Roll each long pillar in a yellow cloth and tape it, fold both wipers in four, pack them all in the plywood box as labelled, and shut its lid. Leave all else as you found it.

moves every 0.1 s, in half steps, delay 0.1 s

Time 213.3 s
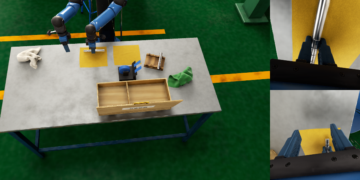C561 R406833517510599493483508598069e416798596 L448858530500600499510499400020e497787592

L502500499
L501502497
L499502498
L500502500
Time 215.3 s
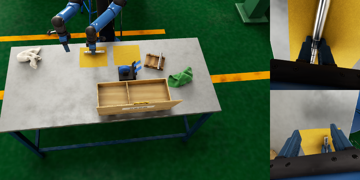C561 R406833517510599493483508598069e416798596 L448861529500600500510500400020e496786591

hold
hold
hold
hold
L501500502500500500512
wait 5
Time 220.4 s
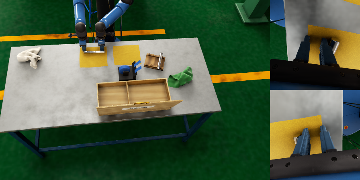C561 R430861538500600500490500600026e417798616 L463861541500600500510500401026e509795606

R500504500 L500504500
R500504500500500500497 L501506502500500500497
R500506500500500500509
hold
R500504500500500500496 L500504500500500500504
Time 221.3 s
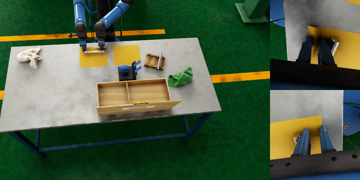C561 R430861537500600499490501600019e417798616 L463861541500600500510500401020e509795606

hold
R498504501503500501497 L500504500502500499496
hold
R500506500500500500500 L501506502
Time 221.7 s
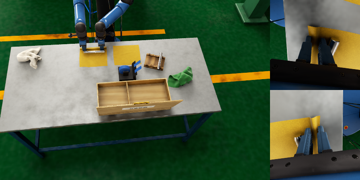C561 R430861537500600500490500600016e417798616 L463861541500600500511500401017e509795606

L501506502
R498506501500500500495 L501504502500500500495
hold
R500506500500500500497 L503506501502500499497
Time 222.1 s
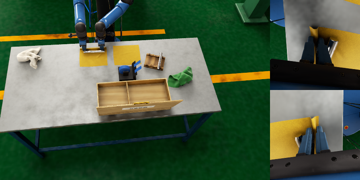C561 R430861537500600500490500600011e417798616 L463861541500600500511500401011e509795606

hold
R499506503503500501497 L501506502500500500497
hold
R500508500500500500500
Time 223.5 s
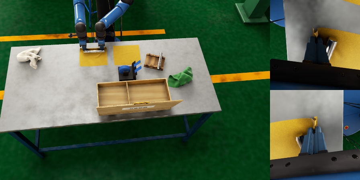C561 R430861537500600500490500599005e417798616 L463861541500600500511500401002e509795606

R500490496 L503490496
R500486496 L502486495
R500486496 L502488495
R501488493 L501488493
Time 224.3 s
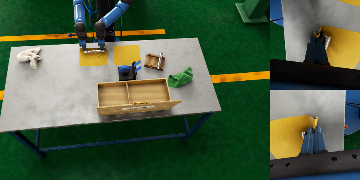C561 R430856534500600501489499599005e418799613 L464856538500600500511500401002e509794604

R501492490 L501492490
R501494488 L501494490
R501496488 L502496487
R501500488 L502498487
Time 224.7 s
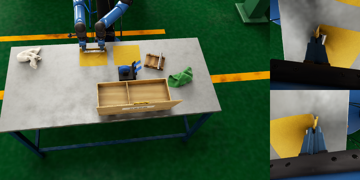C561 R430855532500600501489499599005e418799610 L464855535500600500511500401002e508793602

R502500487 L502500487
R501498486 L502500487
R500498487 L502500487
R501500488 L500500487
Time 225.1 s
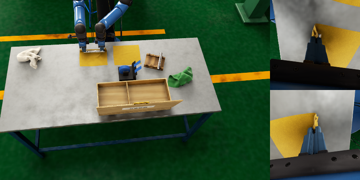C561 R431855529500600501489499599005e419799607 L465855532500600500511500401002e507793600

R502500487 L501500486
R501500486 L502500487
R501500486 L502500487
R501502488 L502500487
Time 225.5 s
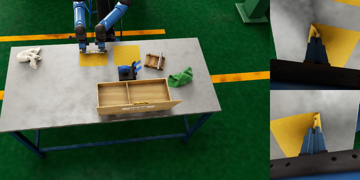C561 R431855526500600501489499599005e419799605 L465855529500600500511500401002e506792597

R501502488 L501500486
R501502486 L500502487
R501502486 L501502488
R501500490 L501502490
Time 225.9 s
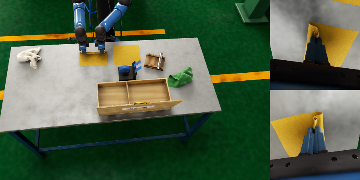C561 R431856523500600501489499599005e420798602 L465856527500600500511500401002e505790595

R501500493 L501502493
L501500497
hold
hold
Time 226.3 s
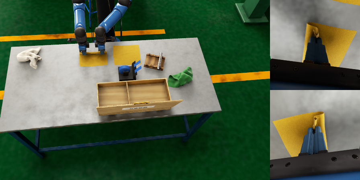C561 R431856522500600501489499599005e420798601 L465856526500600500511500401002e505790594

hold
hold
R500498496500500500510 L502498495500500500513
R501498493499500498520 L502498492500500500523
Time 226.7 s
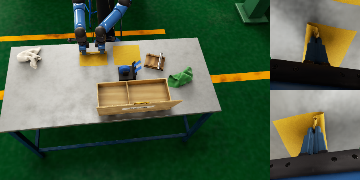C561 R431856522500600501489499599005e420798600 L465856525500600500511500401002e505790594

R500498491 L501498490
R501498493500500500516 L501498493500500500523
R502498492 L501498493
R501498490 L500498491
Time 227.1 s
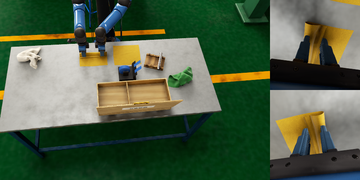C561 R432856520500600500489500599028e420798599 L465855523500600500511500401026e505789592

R501498490 L500498491
R501498490 L501498490
R502498492 L501498490
R501498493 L500498491
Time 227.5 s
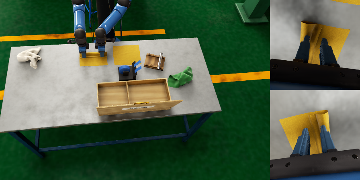C561 R432855518500600500489500599028e420798597 L466855521500600500511500401026e504788590

R501498493 L501498493
R501496493 L502496495
R501494493 L502494495
R501494493 L501494493
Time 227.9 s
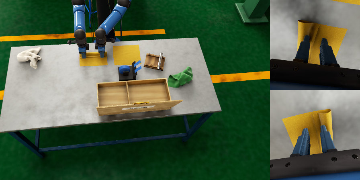C561 R432854516500600500489500599028e421798595 L466854520500600500511500401026e504788589

R500492496 L501492493
R501492497 L500490496
R501494497
hold
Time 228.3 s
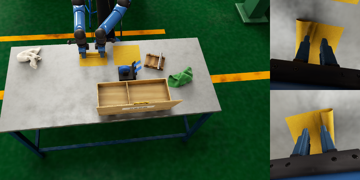C561 R432853515500600500489500599028e421797594 L466853518500600500511500401026e504787588

hold
hold
L503500501
R503500501 B500499500
R506500503 L505500502 B500497500
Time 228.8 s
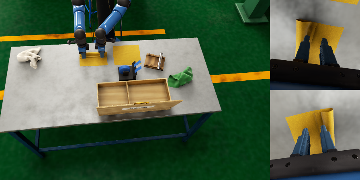C561 R432853515500600500489500599028e421797594 L466853519500600500511500401026e504787589

R509500504 L510498501 B500495500
R511498503 L511498503 B500494500
R513498502 L513500502 B500492500
R517500502 L516500505 B500491500
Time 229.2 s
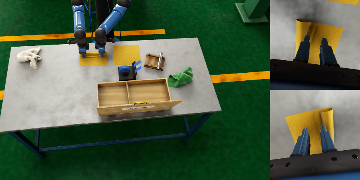C561 R432853515500600500489500599028e418797594 L466853519500600500511500401026e503788589

R520500503 L521500505 B501490501
R522500504 L522500504 B501489501
R525500505 L525500505 B500487500
R526500506 L525500505 B500486500
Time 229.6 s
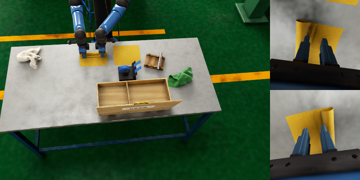C561 R433853515500600500489500599028e414797593 L466853518500600500511500401026e500790591

R527498508 L526500506 B500486500
R527498508 L528498505 B500485500
R529500507 L530500509 B500485500
R531500506 L532500508500502500500 B501484501
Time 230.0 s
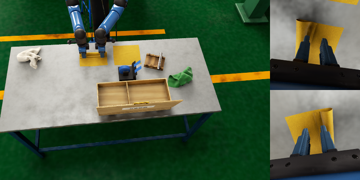C561 R432853515500600500489500599028e409797592 L466853519500600500511500401026e497792592

R532500505 L532500505 B501484501
R532500505 L532500505 B501483500
R531500506 L531500506 B500484500
R531498506 L531500506 B500484500
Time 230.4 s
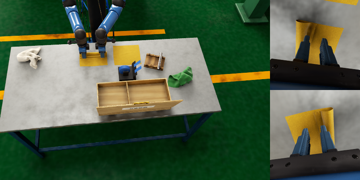C561 R432853515500600500489500599028e403797589 L466853518500600500510500401026e493793594

R532498508 L530500509 B500484500
R532498508 L532498508 B501484501
R528500505 L528498505 B500485501
R527500504 L527500504 B500486500
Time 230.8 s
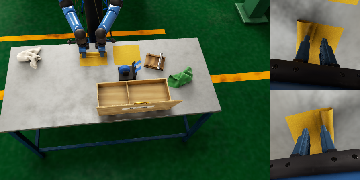C561 R433853515500600500489500599028e398797587 L466853519500600500510500401026e489794595

R526500506500502500500 L525500505 B500487500
R524500507 L523500505 B501488500
R521500505 L522500506 B501489500
R520498503 L521500505 B500490500
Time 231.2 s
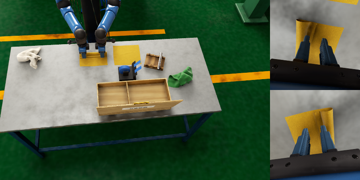C561 R432853515500600500490500599028e395797585 L466853519500600500510500401026e485795596

R517498502 L517500502 B500492500
R514500504 L513500502 B500493500
R511500503 L511498503 B500494501
R508500502 L508500502 B500495501
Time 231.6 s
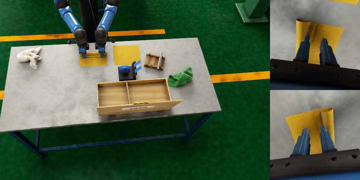C561 R432853515500600500490500599028e392796584 L466853519500600500510500401026e483795597

R505498502 L505500502
hold
hold
R503500505 L501500506500500500503
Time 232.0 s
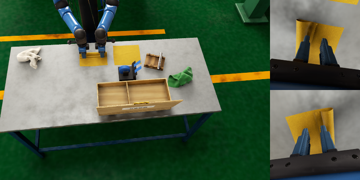C561 R433853515500600500490500599028e392796584 L466853519500600500510500401026e483795597

R504500512500500500503 L497500511
R503500519 L495498516
R504498520500500500504 L493498520500500500505
R506498519 L493500520
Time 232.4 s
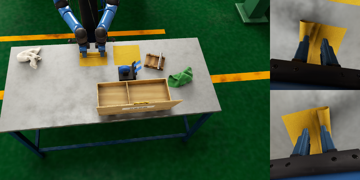C561 R434853518500600500490500599032e391797586 L465853522500600500510500401031e483796600

R506500519 L494500519
R505502518 L496502518
R504502516 L497502515
R504504516 L496506514
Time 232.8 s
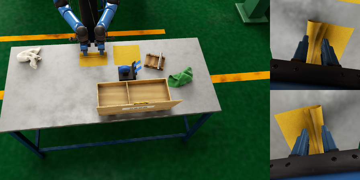C561 R435853522500600500490500599032e390797589 L464853526500600500510500401031e484797603

R503510514 L496510514
R501514511 L496514509
R501518506 L497516504
R502520504 L499518503
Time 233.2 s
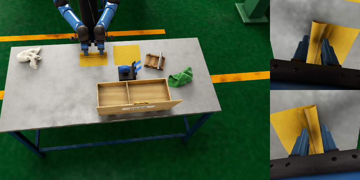C561 R435856525500600500490500599032e390798590 L464856528500600500510500401031e484797605

R501518502 L500518500
R500514500 L500516500
R500510500 L500510500
R500504500 L500504500
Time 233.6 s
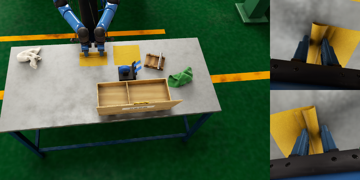C561 R435860525500600500490500599032e390798590 L464860528500600500510500401031e484797605

R500502500
L500500500
hold
R500498500500500500469 L500500500500500500469
hold
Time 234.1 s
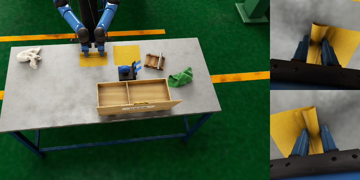C561 R435860525500600500490500599032e390798590 L464860528500600500510500401031e484797605

hold
hold
hold
hold
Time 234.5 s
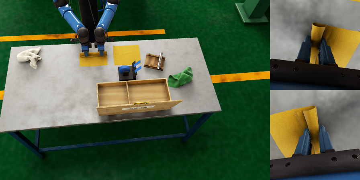C561 R435860525500600500490500599022e390798590 L464860528500600500510500401022e484797605

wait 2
R500498500503500501500 L500496500503500501500
R500494500507500501500 L500494500507500501500
R500492500512500501500 L500492500512500501500
R499490498514500501500 L499488498514500501500
R501490497517500502500 L501490497517500502500
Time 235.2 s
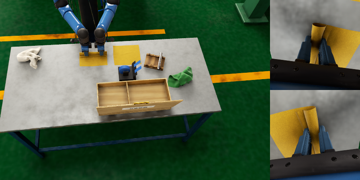C561 R435859525499600507490493599022e392797586 L464859528499600507510507401022e483796600

R501490497517500502500 L501490497517500502500
R499492498517500502500 L499492498517500502500
R500492500516500500500 L500492500517500502500
R502492499516500500500 L502492499517500502500
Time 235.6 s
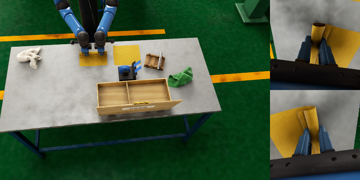C561 R435857524498598520490480597022e395795580 L464857527498598520510520403022e482794593

R501494497517500502500 L501492497516500500500
R499494498517500502500 L499492498516500500500
R499494498516500500500 L499494498517500502500
R501494497517500502500 L501494497517500502500
